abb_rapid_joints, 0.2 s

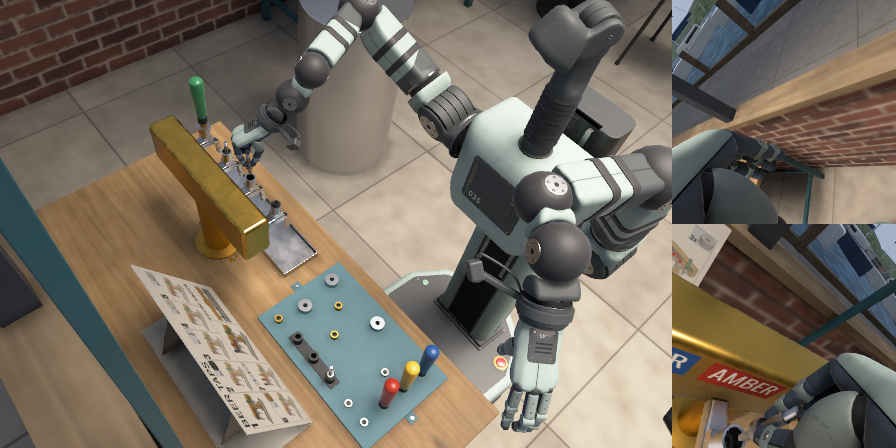R joints 163 60 27 114 69 7 -19, 472 -411 296, 3 1 -100, 87 -50 3, 0, tips 13 29 104, 14 46 106, 5 37 56, -8 35 50. L joints 166 4 16 72 73 -48 -12, 498 302 542, 1 0 -100, -66 -75 -1, 81, tips 13 10 103, 18 -89 104, 3 -89 105, -11 -90 102. Torso joints 692. Base. Camera 862 337 1237, -39 -43 -81, -80 60 7
T_ROB_R: MoveAbsJ [163.1,60.4,26.7,114.4,68.9,7.3,-19.4], vmax, fine, tool0;
T_ROB_R: g_MoveTo 0.1;
T_ROB_R: Set_thumb [13.4,28.9,104.3];
T_ROB_R: Set_index [14.0,46.4,105.9];
T_ROB_R: Set_middle [5.2,36.9,56.1];
T_ROB_R: Set_ring [-8.1,34.6,50.0];
T_ROB_L: MoveAbsJ [165.8,4.2,16.3,71.6,72.6,-47.5,-12.3], vmax, fine, tool0;
T_ROB_L: g_MoveTo 80.6;
T_ROB_L: Set_thumb [12.6,10.3,103.3];
T_ROB_L: Set_index [17.7,-89.0,104.3];
T_ROB_L: Set_middle [3.4,-89.5,105.3];
T_ROB_L: Set_ring [-10.6,-90.1,102.1];
Set_torso [691.7];
Set_base [0.0,0.0,0.0];

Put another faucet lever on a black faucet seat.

T_ROB_R: MoveAbsJ [162.7,62.4,25.7,116.4,67.5,10.7,-18.7], vmax, fine, tool0;
T_ROB_R: g_MoveTo 0.0;
T_ROB_R: Set_thumb [14.2,34.7,102.6];
T_ROB_R: Set_index [14.8,40.3,103.9];
T_ROB_R: Set_middle [5.2,36.9,56.2];
T_ROB_R: Set_ring [-8.2,35.3,49.2];
T_ROB_L: MoveAbsJ [165.8,4.3,16.3,71.6,72.6,-47.5,-12.3], vmax, fine, tool0;
Set_base [0.1,-0.1,0.0];
